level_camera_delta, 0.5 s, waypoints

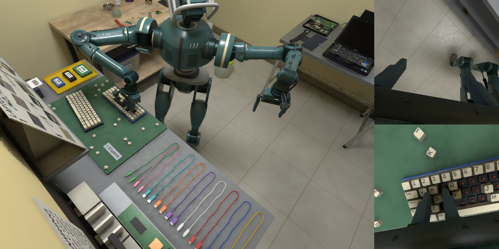R -249 971 829, -12 98 -13, -73 0 68, 22. L 432 756 668, 0 100 0, -97 0 24, 110. Base. Camera 1825, 6 80 60, 100 -8 0

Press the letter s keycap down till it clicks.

R500494500500500500478
